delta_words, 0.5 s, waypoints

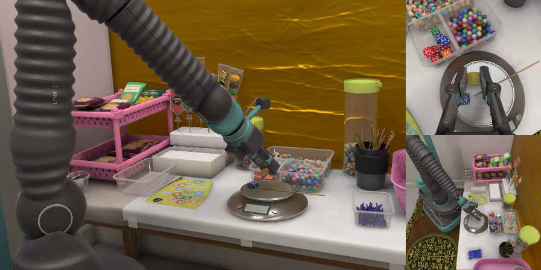R 135 333 1004, 53 73 43, 63 -1 -77, 19. Camera 418, -1 24 97, 100 5 0

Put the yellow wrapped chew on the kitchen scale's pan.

R left 10 down 6 near 41 tipaway 4 ccw 21 tipright 2 close 3
